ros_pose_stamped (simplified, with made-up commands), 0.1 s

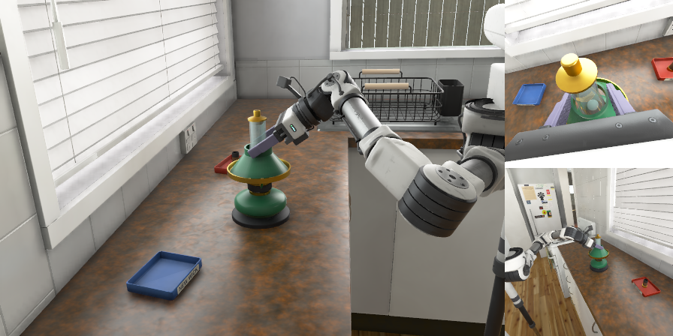R 741 -3 173, 82 -1 -57, 0 -100 0, 63. Base. Camera 573 1006 513, 16 -92 -36, -99 -16 -4
pose: {position: {x: 0.7409, y: -0.0030, z: 0.1729}, orientation: {x: 0.887, y: -0.001, z: 0.462, w: 0.003}}
gripper: {position: 0.0633}
base: {forward: 0.0000, left: 0.0000, turn_left: 0.000}

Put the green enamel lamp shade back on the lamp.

pose: {position: {x: 0.7410, y: -0.0033, z: 0.1718}, orientation: {x: 0.887, y: -0.001, z: 0.462, w: 0.003}}
gripper: {position: 0.0764}
base: {forward: 0.0000, left: 0.0001, turn_left: 0.000}
